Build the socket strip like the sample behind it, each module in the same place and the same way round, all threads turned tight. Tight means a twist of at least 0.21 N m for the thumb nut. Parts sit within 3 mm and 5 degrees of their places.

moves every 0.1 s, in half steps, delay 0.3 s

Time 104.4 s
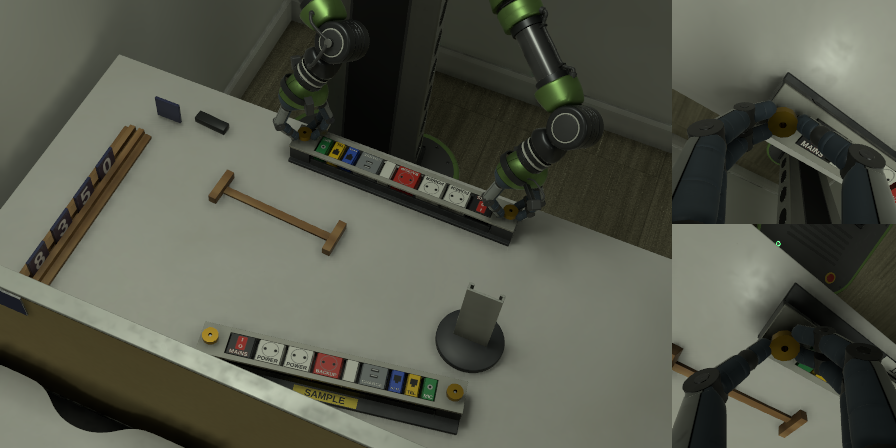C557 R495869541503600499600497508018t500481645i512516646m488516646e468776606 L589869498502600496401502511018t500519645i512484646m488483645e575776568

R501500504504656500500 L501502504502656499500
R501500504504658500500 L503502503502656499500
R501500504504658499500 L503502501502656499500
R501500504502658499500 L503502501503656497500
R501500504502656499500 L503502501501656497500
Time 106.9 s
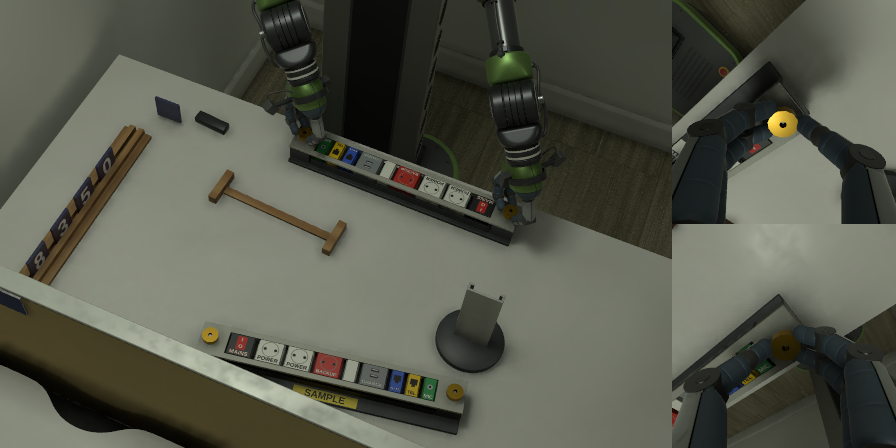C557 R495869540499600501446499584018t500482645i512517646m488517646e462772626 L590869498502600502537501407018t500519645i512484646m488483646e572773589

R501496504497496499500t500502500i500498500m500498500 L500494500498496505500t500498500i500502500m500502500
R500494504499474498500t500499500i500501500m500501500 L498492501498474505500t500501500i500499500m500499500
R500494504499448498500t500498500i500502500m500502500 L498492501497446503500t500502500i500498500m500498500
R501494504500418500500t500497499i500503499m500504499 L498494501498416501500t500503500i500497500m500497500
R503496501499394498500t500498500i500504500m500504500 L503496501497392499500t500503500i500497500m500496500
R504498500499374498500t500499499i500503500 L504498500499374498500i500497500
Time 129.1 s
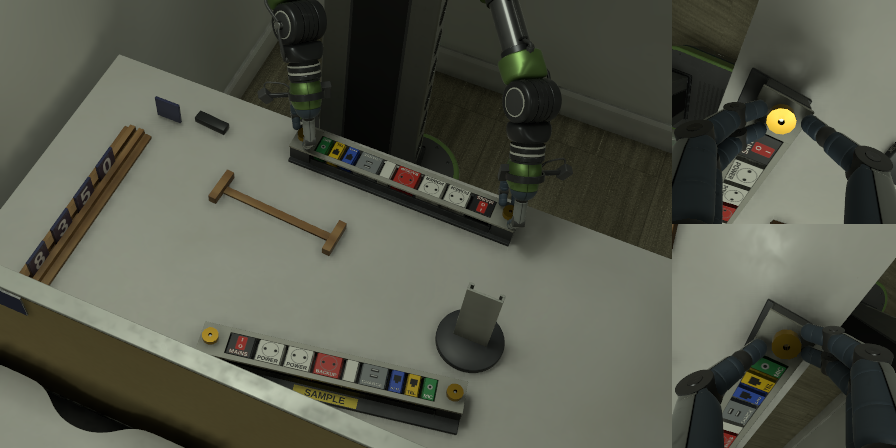C557 R495869540500600500482500598028t500477645i512522647m488522646e459772625 L589869498500600500499500400028t500523645i512478646m488478647e570773589

R499500503500552500500t500508497i500494498m500494498 L501500502500552500500t500494498i500504499m500505498
R499500503500584500500t500513495i500491497m500491497 L501500502500582500500t500490496i500507498m500508497
R498500501498606501500t500514495i500491497 L498500501500606500500t500489496i500508498
R498500501499626503500t500514495i500491497m500492498 L498498501498626501500t500488496i500507498m500508498
R498498501499640503500 L498498501499640503500t500487495m500509497
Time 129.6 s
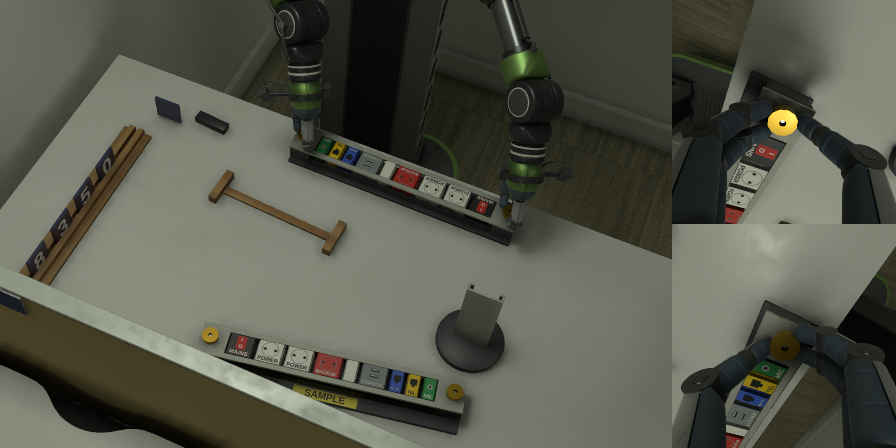C557 R495870541500600501497499600020t500480645i512517646m488517645e458773624 L589870498500600501484501401021t500520645i512482646m488483646e569774587

R498498501499650503500 L498498501499650503500t500487495i500508497m500510497
R498498501499654503500m500491497 L499498503499654503500
R499498503500654504500 L499498503501656502500
R499498503501656504500 L499498503501656502500
R499498503501656504500 L501498502503656501500
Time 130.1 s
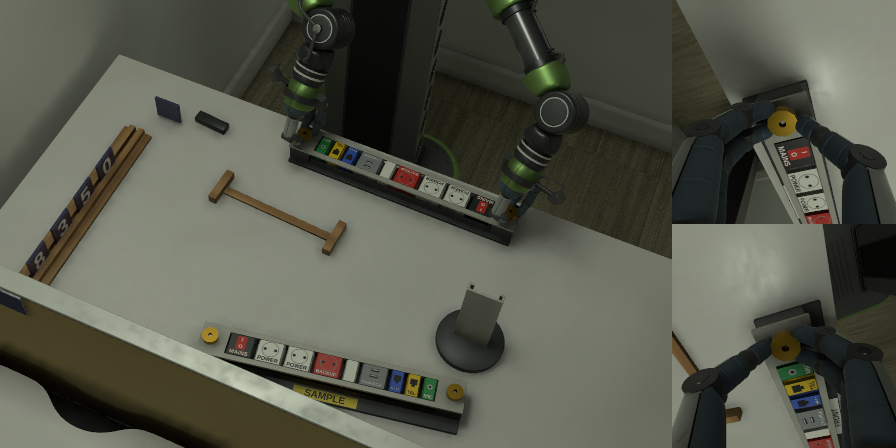C557 R495870541502600501574498567018t500481644i512517646m488517646e462775613 L589870498501600500415501448018t500518644i512483646m488483646e572775576

R499498503501656502500 L501498504503656501500
R499498503503654501500 L501498504503656501500
R501498502503654501500 L501498504502656499500
R501498502503654501500 L501498502504656499500
R501500502503656501500 L503498501503656497500
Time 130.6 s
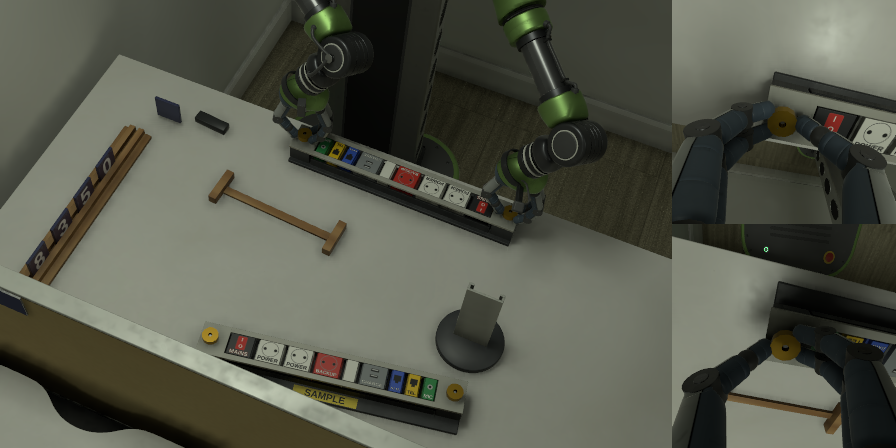C557 R495870541501600499595499469018t500481644i512517646m488517646e471776601 L589870498500600499412501548018t500518644i512483645m488483646e577775562

R501500502503656501500 L503498501503656497500
R501498502502656499500 L503498501501656497500
R501498502500656500500 L503498501501656497500
R501500502500656500500 L503498501501658497500
R503500501502656499500 L502498499501658497500
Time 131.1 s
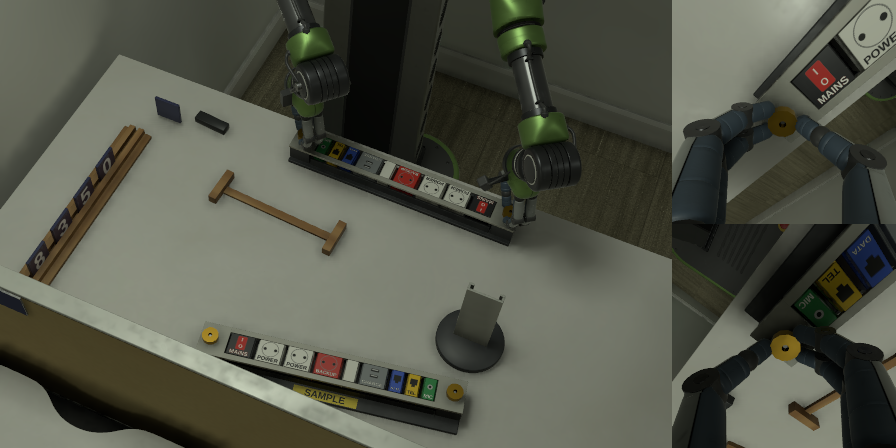C557 R495870541500600500521500402018t500481644i512517646m488517646e472775597 L589870499500600499497501600018t500519644i512483645m488483646e577775558

R503500501502656499500 L502498499501658497500
R500500500502654499500 L502498499499658496500
R500498500500654500500 L501498497499658496500
R500498500500656500500 L501498497497658497500
R500500500500656500500 L499498498497658497500
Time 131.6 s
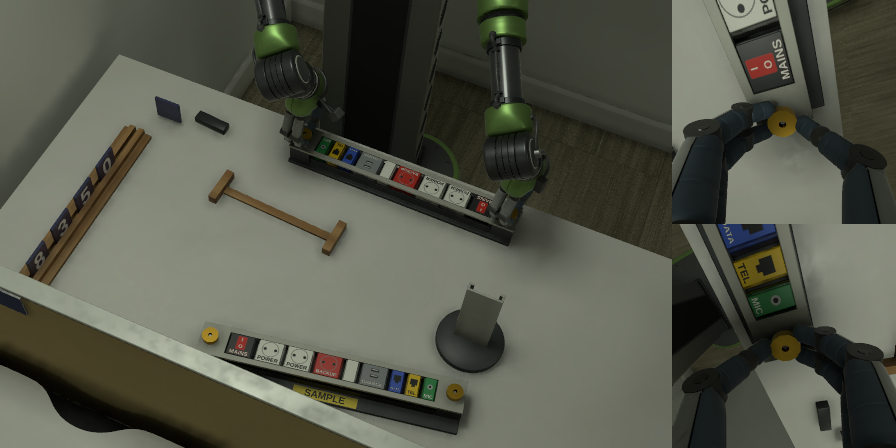C557 R495870541500600500426500433018t500482644i512517646m488517646e469776607 L590870498498600500585501553018t500519644i512483645m488483646e575776568

R500500500499650498500 L499498498497654497500
R498500501497642499500 L499498498497646497500
R498500501497632499500 L498498501497634499500
R498500501497616499500 L498498501496618500500
R500500500497594499500 L500498500495594498500
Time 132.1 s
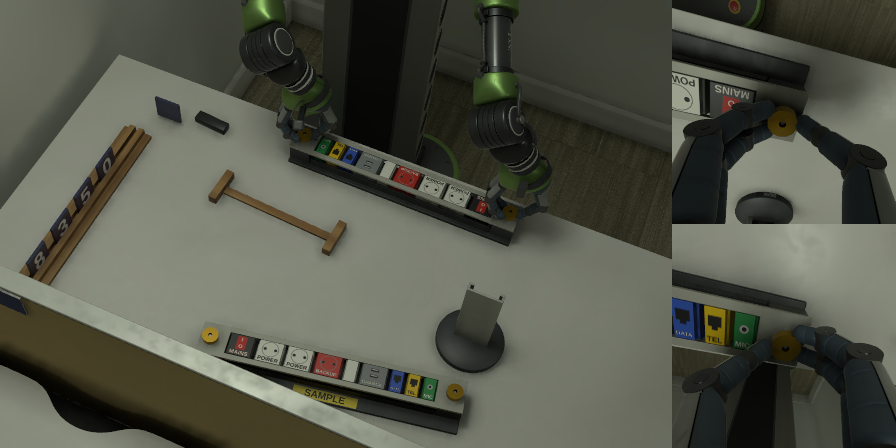C557 R495870541499600501404499529018t500482644i512517646m488517646e466774622 L590870498499600501589502454018t500519644i512483645m488483646e575774584

R500500500496560500500 L499498498495562498500
hold
hold
hold
R500500500500502500500 L500498500
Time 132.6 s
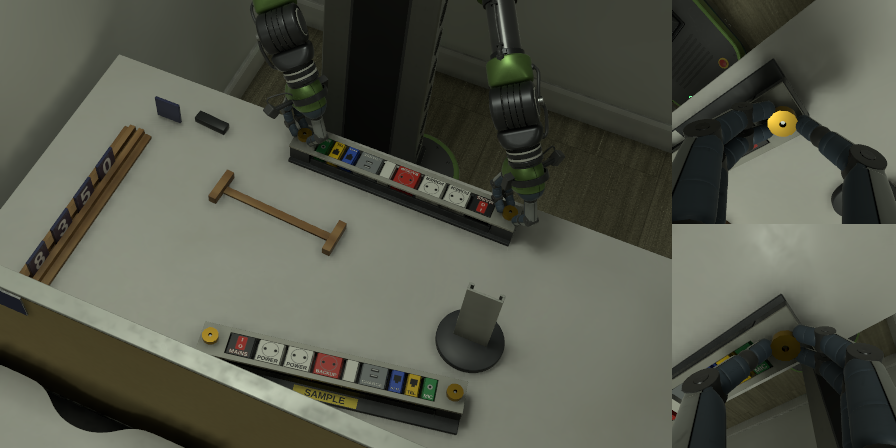C557 R495870540500600501443499582018t500481644i512517646m488517646e462772626 L590870498500600501540501409018t500519644i512483645m488483646e572773589

hold
L500498500t500488496i500509497
hold
R501498502t500509497i500494498m500494498 Lt500492498i500506498m500506498
Rt500502500i500499500m500499500 L500496500t500498500i500501500m500502500
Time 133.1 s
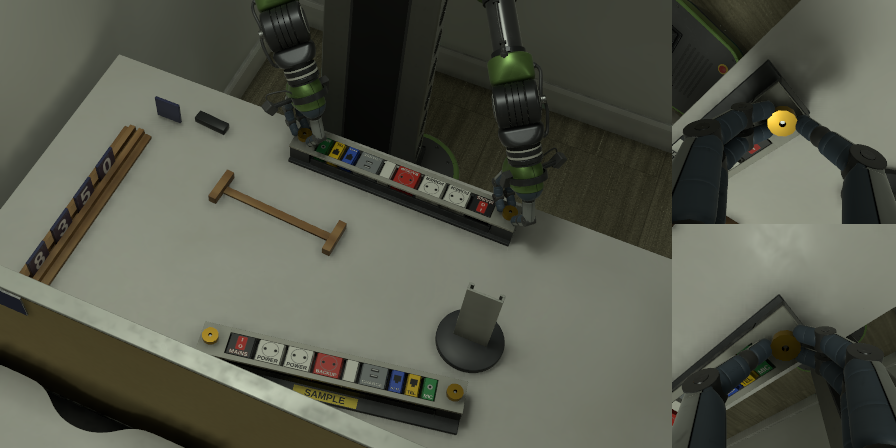C557 R495870540500600500446500584018t500482644i512517646m488517646e462772627 L590870498500600500537500407018t500519644i512483645m488483646e572773589

R501496502500492500500t500499500i500501500m500501500 L500496500500492500500t500501500i500499500m500499500
R499496503500468500500t500498500i500502500m500502500 L500494500500470500500t500502500i500498500m500498500
R499496503500440500500t500497500i500503500m500503500 L501494502500442500500t500503499i500497499m500497499
R501496502500410500500m500503500 L501496502500414500500i500498500
R503496501499390498500t500499499 L503498501499394498500
R504496500499372498500t500500499 L504498499497376499500i500499500m500499500
R504498499499358496500t500500499 L504498499497362499500
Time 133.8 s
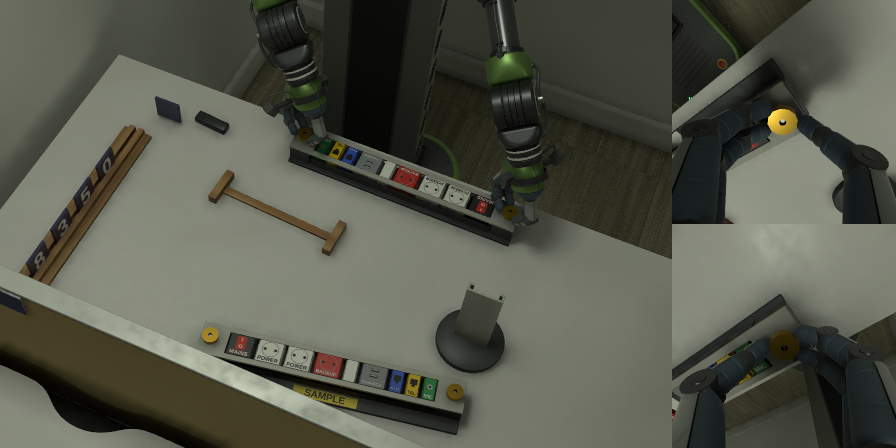C557 R495870541499600501432499573025t500477645i512520646m488520646e464773626 L589869498499600501553501415024t500522644i512480645m488480646e573774588

R504498499499348496500 L502498499499352498500i500499500m500498500
R500498500500342496500t500500501i500502500m500501500 L502498499499348498500t500501501i500498501m500497501
R498498501501340497500t500499501m500502500 L500498500501346497500t500502501i500498501
R499498503502340499500i500502500 L501498502502344499500i500498501
R499498503502340499500t500499500i500502500 L500498504503344501500t500501501
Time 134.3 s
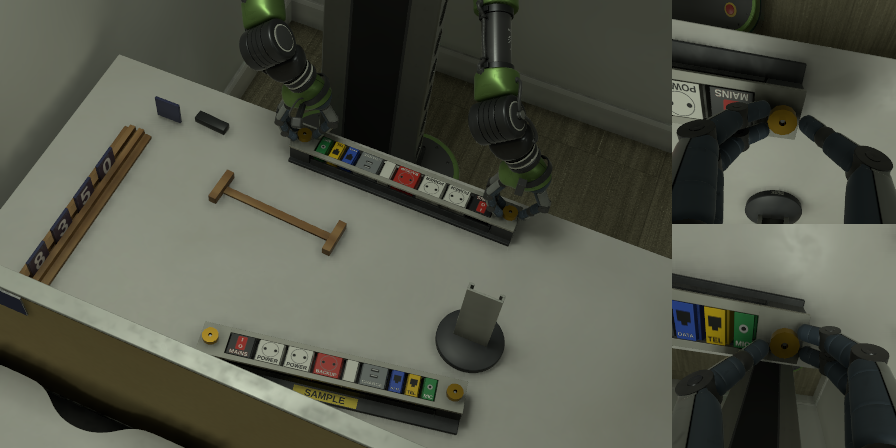C557 R496869541499600500400499493027t500477644i512521646m488521646e468775615 L590869498499600500599501485027t500523644i512479646m488479646e575775577

R499498503503340501500t500499500 L500498504503344501500
R497498503503340501500 L498498505503346501500i500499500
R499498503503340501500 L498498505503346501500
R499498503503340501500 L500496504503346501500
R499498503503340501500 L499496503503346501500
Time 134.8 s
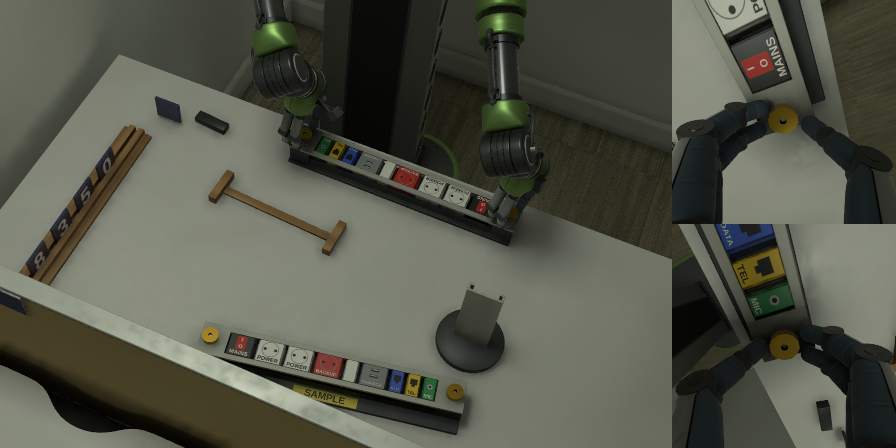C557 R495869541500600499459499409030t500476645i512524646m488523646e470776600 L590869498500600499563501578031t500525645i512477647m488477647e575775562

R499496503500342500500 L499496503501346502500
R497498503500342500500 L499498503501346502500
R497498503500342500500 L499498503501346502500
R498498501501340502500 L497498503501346502500
R498500501501354502500 L496498501501360502500
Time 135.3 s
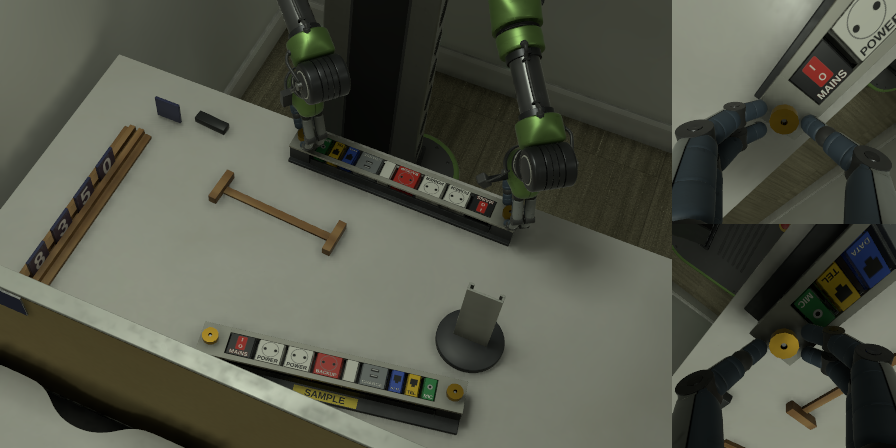C557 R495869541501600500561499421031t500475645i512524646m488523646e472775598 L589869498500600499465501594031t500525646i512476647m488477647e578775558

R498500501501376502500 L497500503501382502500
R496502501499414503500 L498500501501418502500
L499500503501452502500
R499500503498478501500
hold
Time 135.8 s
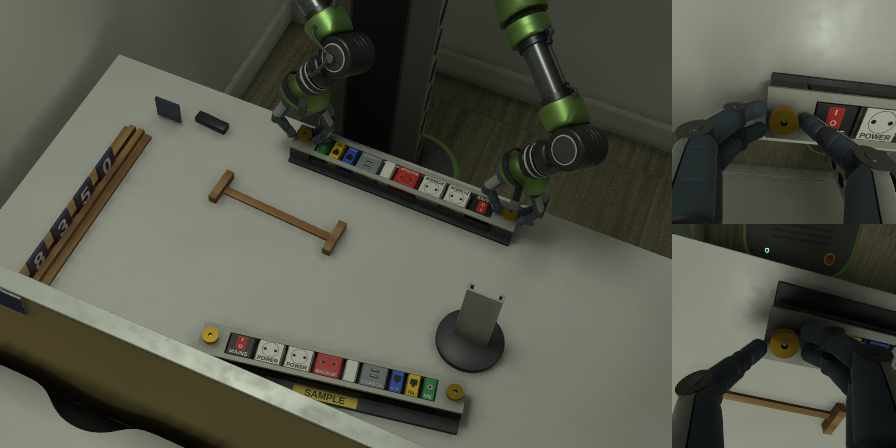C557 R495869541501600501600499506031t500475645i512524646m488523646e468776606 L589869498500600500404500527031t500525646i512476647m488477647e576776566

hold
hold
hold
hold
hold
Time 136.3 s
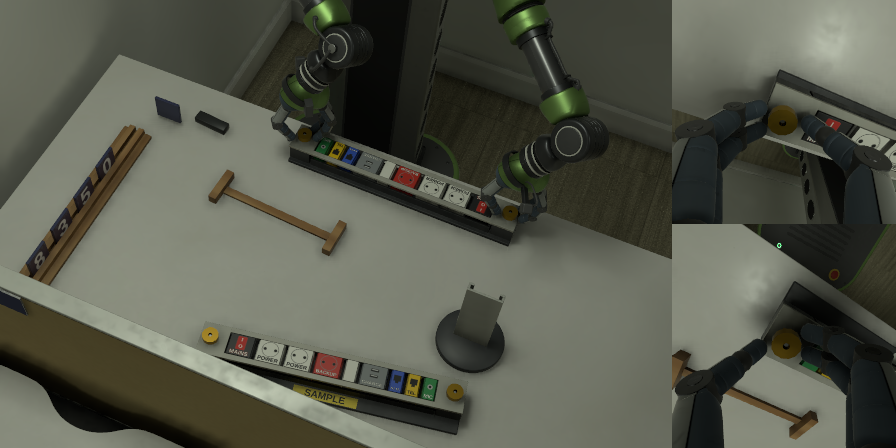C557 R495870541500600500598500520031t500475645i512524646m488523646e467775607 L589870498500600500401500512031t500525646i512476647m488477647e576776567

R499500503
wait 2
Rt500504500i500495500m500496500 Lt500495500i500505500m500505500
R499500503 L498500501
L498500501499500498500t500495500i500505500m500505500
R499500503500504500500t500504500i500496500m500496500 L498500501499504498500i500501500m500501500
R500500504500524500500t500502499i500498499m500499499 L501500502499522498500t500493498i500505499m500505499
R500500504500552500500t500507498i500494498m500495499 L501500502498548501500t500489496i500508497m500508497
R499500503500586500500t500512495i500490496m500491497 L501500502500580500500t500493497i500506498m500506498
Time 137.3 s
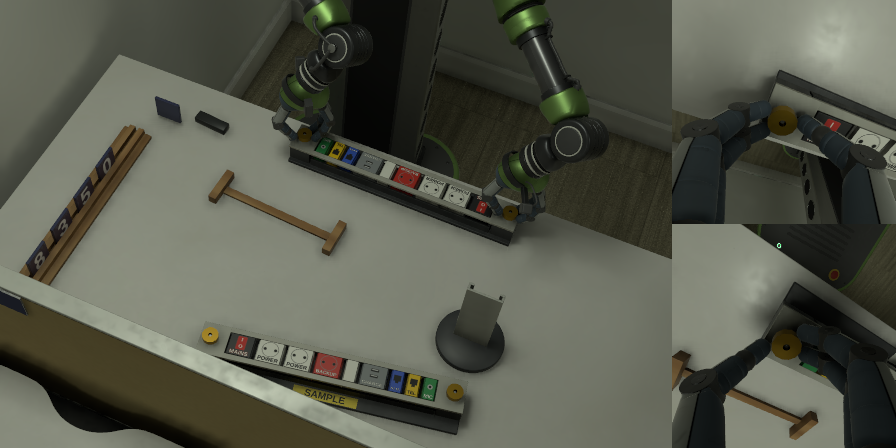C557 R495870541500600500598500520024t500479645i512520647m488520646e467775607 L589870498500600500401500513022t500520646i512481647m488481647e576776567

R501500502500614500500m500490497 L501500502500608500500t500492497m500506498
R501500502500632500500t500512495i500490497m500488496 L501498502500624500500t500491497i500505498
R501498502501642502500t500511496 L501498502500632500500t500489496i500507498m500507498
R501498502503644501500 L501498502502636499500t500488495i500508497m500508497
R501498502503646501500 L501498502502638499500t500486495i500509497m500509497
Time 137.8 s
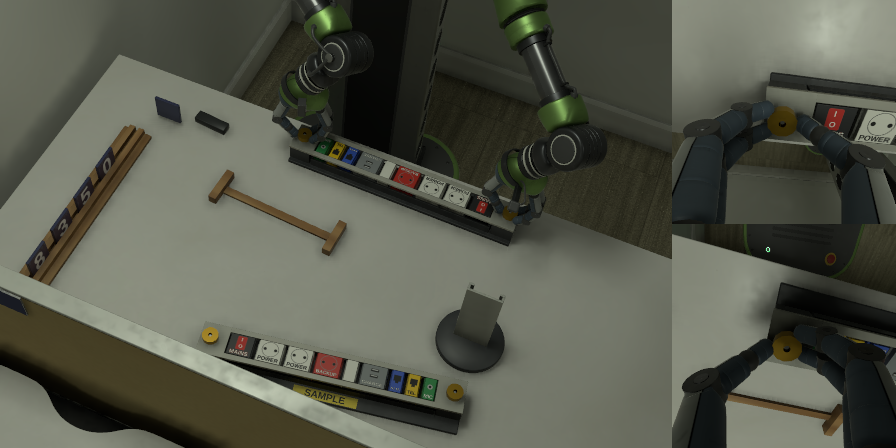C557 R495870541501600500597499474018t500483644i512517645m488519646e471776601 L589870498501600499415501553019t500519645i512483646m488483646e578775561

R500498500502646499500 L503498501502638499500
R500500500500646500500 L503498501502638499500
R501498502500646500500 L503498501501638497500
R499498503502642499500 L502498499501634497500
R499498503502628499500 L502498499501620497500
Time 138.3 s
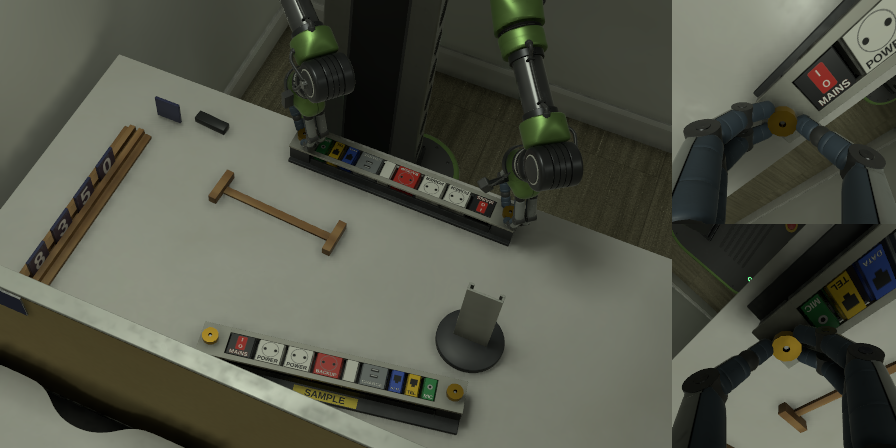C557 R495870541500600500534500406018t500482644i512517646m488518646e472775597 L589870499500600499490501599019t500519645i512483646m488483646e577775557

R499498503502604499500 L502498499501598497500
R499500503502570499500 L500498500499564498500
hold
R499500503500516500500 L500498500500514500500
hold
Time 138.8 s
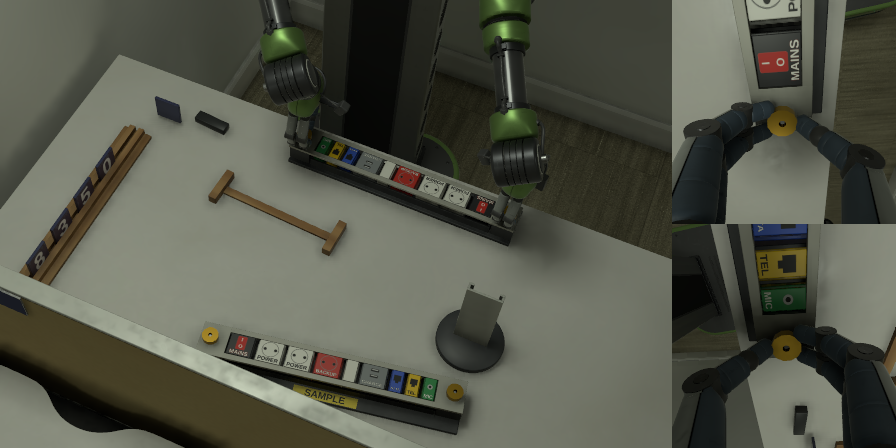C557 R495870541500600500452500413018t500482644i512517646m488518646e470776601 L590870499500600500565500576018t500518645i512483646m488483646e575775563

hold
R497498503
hold
hold
R497500503500514500500t500515494i500489496m500487495 L500498500498514501500t500484494i500511496m500512496
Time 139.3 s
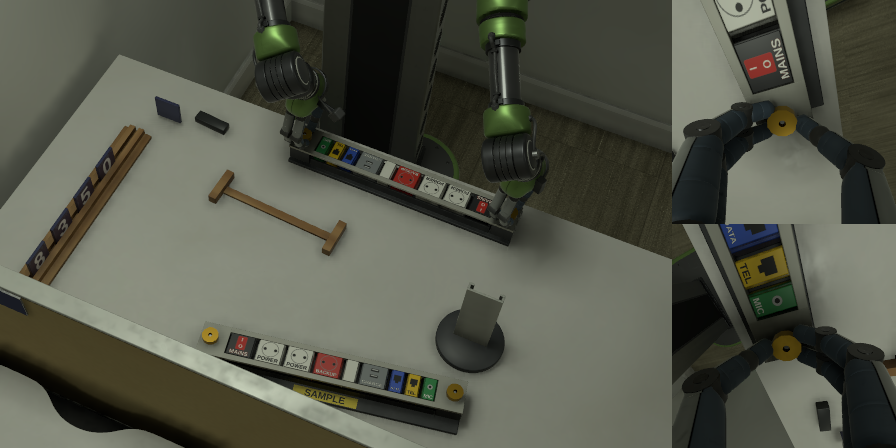C557 R496870541500600501442501419018t500482644i512517646m488518646e470776602 L590870499500600501572500569018t500518645i512483646m488483646e575775563

R497500503500530500500t500523489i500482493m500480492 L500498500498530501500t500477489i500517493m500518493
R499500503500552500500t500525488i500481492m500479491 L500498500497550499500t500476488i500518492m500518492
R499500503498568501500i500480492m500479491 L500498500497566499500t500476488i500519492m500519492
R499498503498578501500 L500498500497578499500
R499498503498584501500 L500498500500584500500t500475488i500520492m500520492
R499498503500586500500 L500498500499586498500
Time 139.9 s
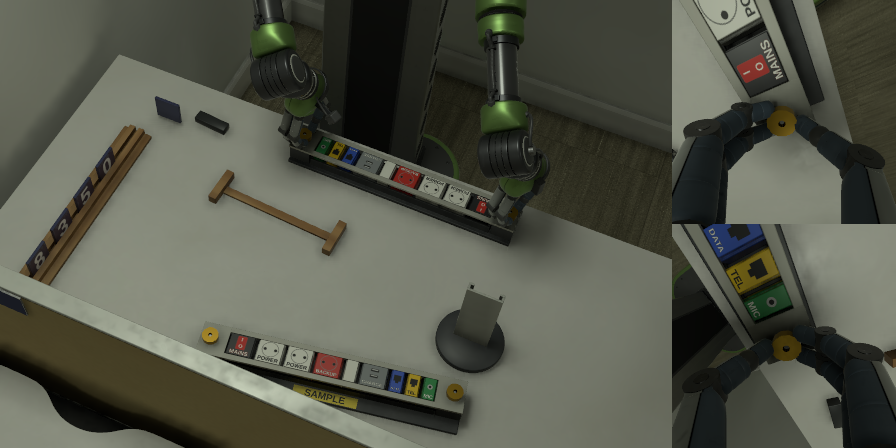C557 R496870541500600501426501433017t500483644i512517646m488517645e469776605 L590870499500600500585500552017t500517644i512483646m488483646e575776567

R499498503500588500500 L499496498499586498500
R499498503500588500500 L500498500499586498500
R499498503500586500500 L499496498499584498500
R499498503498576501500 L500496500500576500500
R499498503497562499500 L500498500498562501500
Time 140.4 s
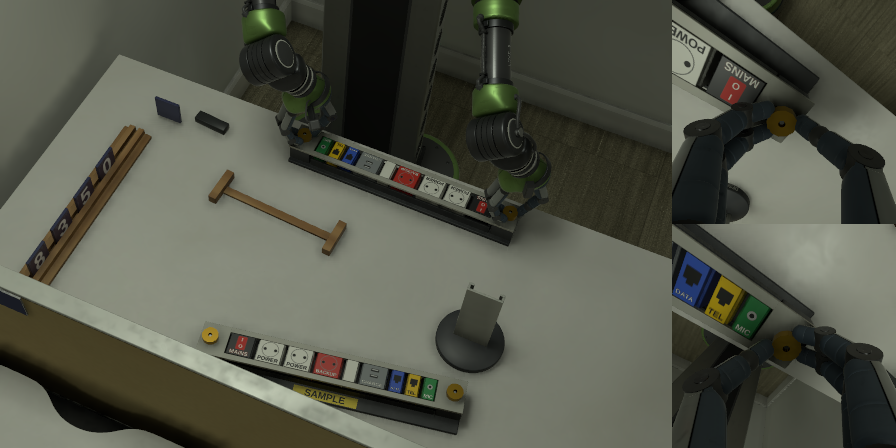C557 R496870541500600501401500483017t500483644i512516646m488517645e468775614 L590870498500600500600500498017t500517644i512483646m488483646e575775576

R499498503497542499500 L500498500498540501500
L499498503497522499500
Lt500477489
hold
Li500518493m500520492
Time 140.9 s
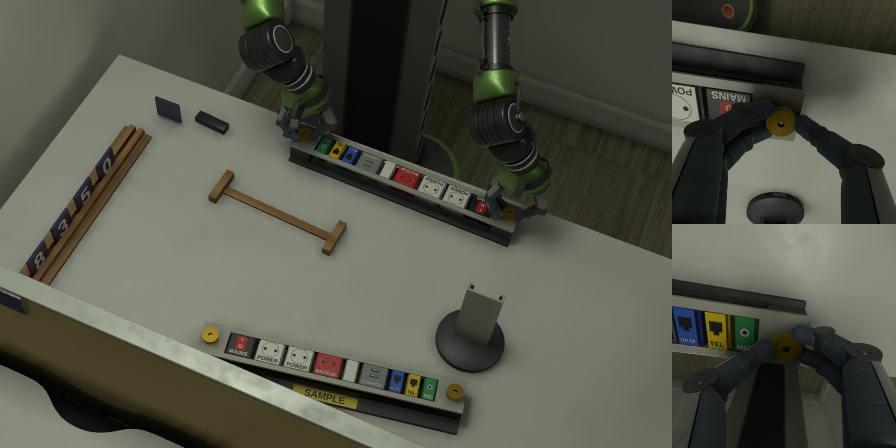C557 R496870541500600501402500521017t500483644i512516646m488518645e467774620 L590870498500600500592500461017t500517644i512483646m488483646e575775581

hold
R498498501500504500500 L501498502500504500500
R498498501500514500500 L501498502500514500500
R498498501500526500500 L501498502500526500500
R498498501500542500500 L501498502500542500500
R498498501500554500500 L501498502499554498500
R500498500498554501500 L501498504499554498500t500478490i500520492m500518492
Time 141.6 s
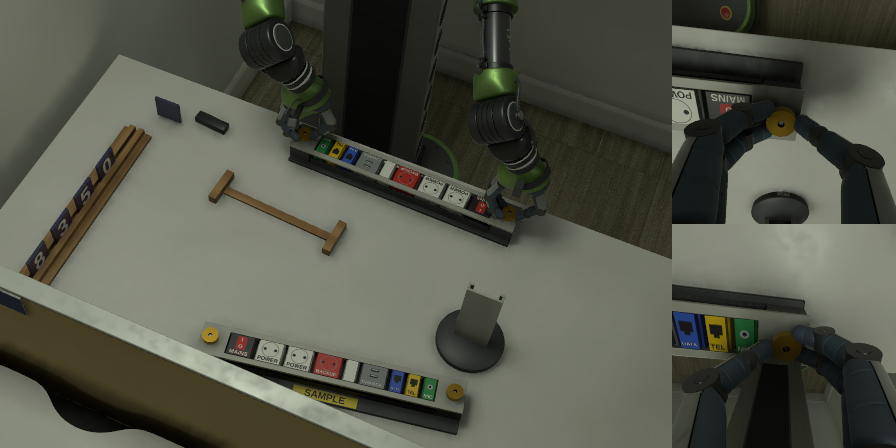C557 R496870541500600501403500525017t500483644i512516646m488518645e467774621 L590870498500600500591500457017t500517644i512483646m488483646e575775582

R499498503500548500500i500483493m500477491 L501498504499548498500t500479491m500516493
R501498504500532500500i500485494m500476490 L502498506499532498500t500480491i500522491
Lm500514494
Ri500488494 Lm500513494
R501498504498504501500 L502498506500504500500
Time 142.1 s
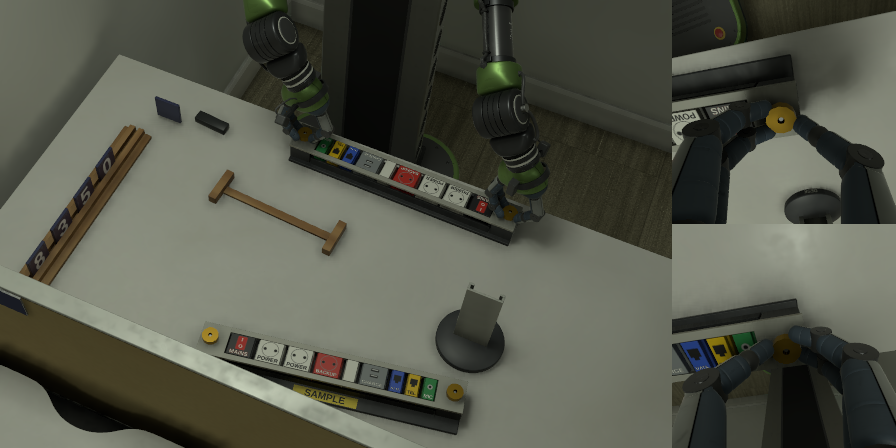C557 R495870540500600501415500553015t500483644i512512645m488519646e465773624 L589870497500600500573500432016t500517644i512480646m488486645e574774586

Rt500523489i500489495 L501498504
Lm500511495
hold
Rt500518493i500492497m500481493 Lt500485494i500518494m500508497
Rt500506498i500497499m500493498 Lt500495498i500506498m500502499
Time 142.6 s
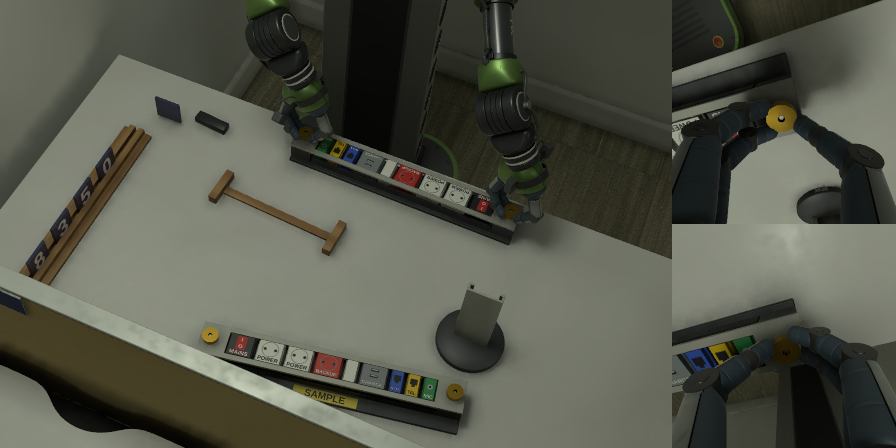C557 R495870540500600500418500557015t500483644i512512645m488519646e465773625 L589870498500600500570500428016t500516644i512480647m488488645e574774587

Rt500499500i500501500m500501500 Lt500501500i500499500m500499500
R499498503500502500500t500498500i500502500m500502500 Lt500502500i500498500m500498500
Rt500497500i500503500m500503500 L501498502t500503500i500497500m500497500
Rt500497500i500504500m500504500 Lt500504500i500497500m500496500
Rt500486500i500518500m500511500 L501498502t500513501i500488500m500483501
Rt500484501i500520501m500512500 Lt500516501i500488499m500476500
Rt500488501 Li500491500m500482501
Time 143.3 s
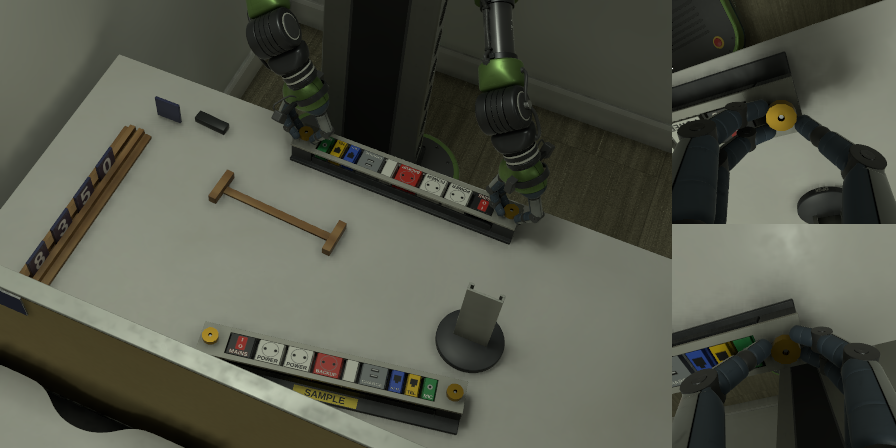C557 R495870541500600500418500558022t500479644i512515645m488522646e465773625 L590870498500600500569500428022t500520644i512476647m488485645e574774587

Lm500492500
hold
Rt500499500m500501500
hold
hold
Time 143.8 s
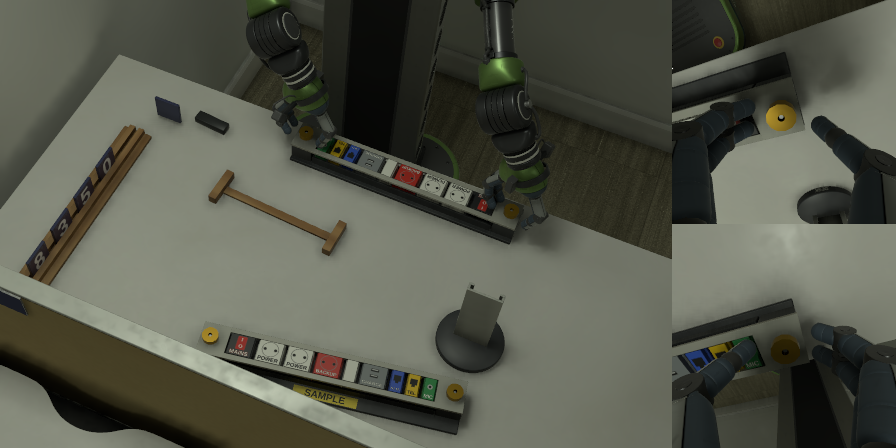C557 R495870541500600500419500558053t500464645i512535646m488535646e465773625 L590870498500600500569500428054t500536645i512465647m488464646e574774587

L501498502
R501498502
R501494502 L501494502
R498476501 L500476500
R494456502 L506454498
R473428502 L523426487
R453408505 L540408476
R442406505 L550406473
R446420505 L546420474
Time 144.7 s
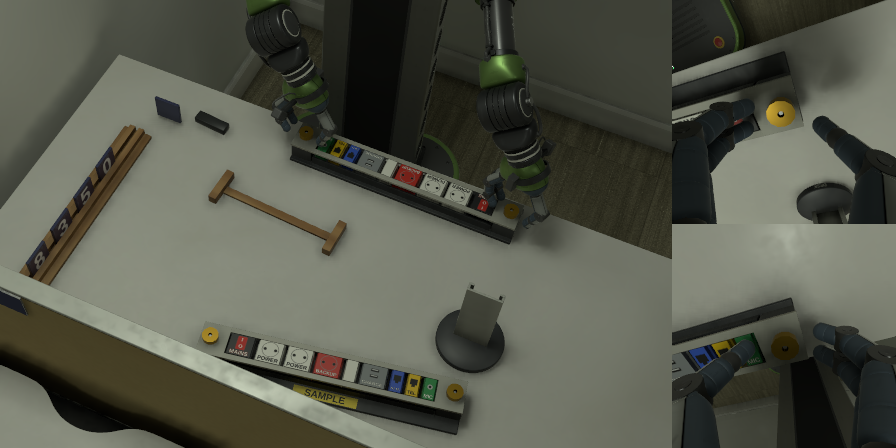C557 R495866541500600500418500558054t500464645i512535646m488535646e465772628 L590866497500600500569500428054t500536645i512465647m488464646e574774589

R463448503 L532446482
R479472501
hold
hold
hold
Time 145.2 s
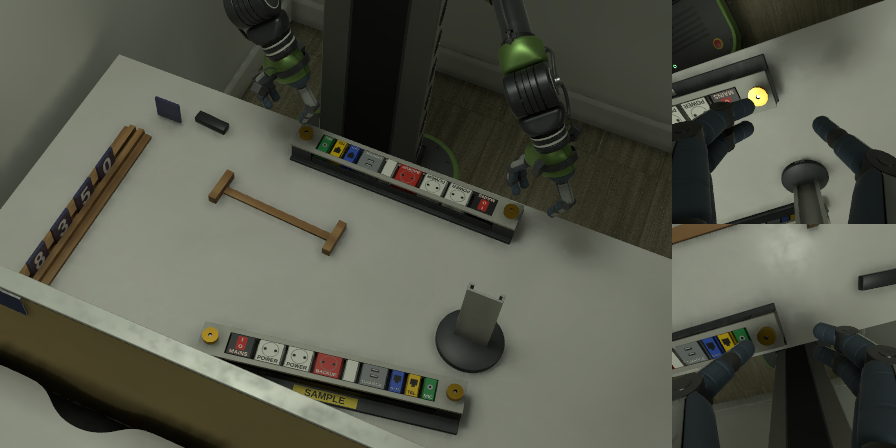C557 R486851541500600500419500558054t500464645i512535646m488535646e469770634 L598851493500600500569500428054t500536645i512465647m488464646e572774588

hold
L501500502
hold
R502500499
L501500502
hold
L501500502
hold
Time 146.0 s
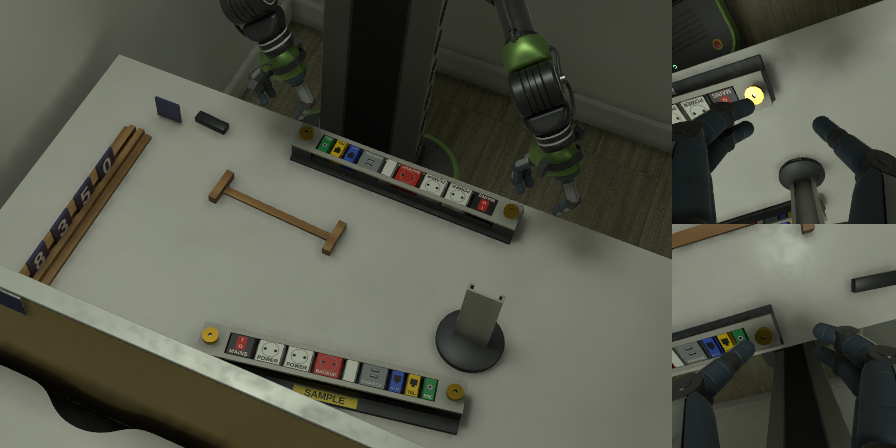C557 R485850541500600500419500558054t500464645i512535646m488535646e469770634 L598850492500600500569500428054t500536645i512465647m488464646e572774588

hold
hold
hold
hold
hold
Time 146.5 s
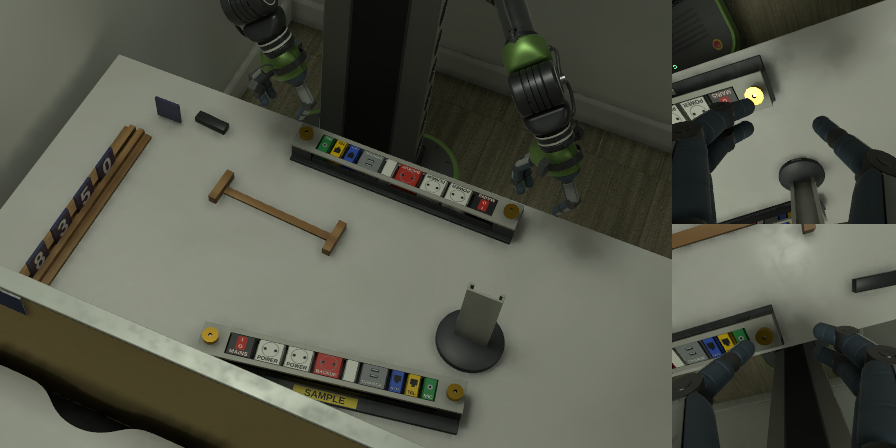C557 R485850541500600500419500558054t500464645i512535646m488535646e469770634 L598850493500600500569500428054t500536645i512465647m488464646e572774588

hold
hold
hold
hold
hold
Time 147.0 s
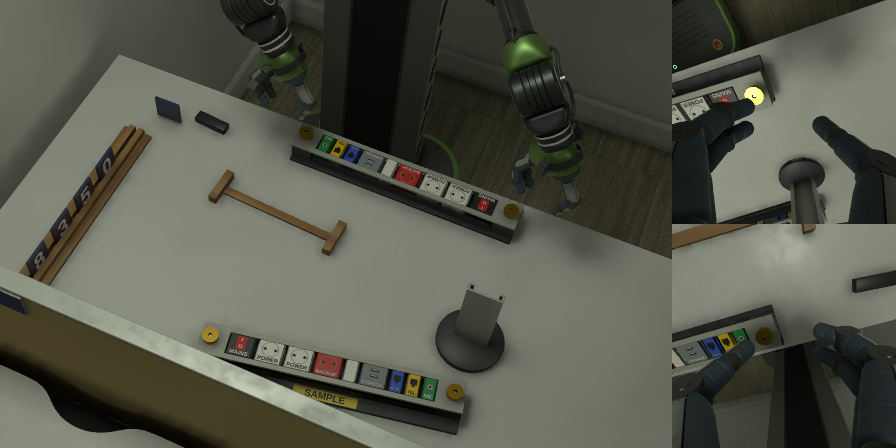C557 R485850541500600500419500558054t500464645i512535646m488535646e469770634 L598850493500600500569500428054t500536645i512465647m488464646e572774588

done
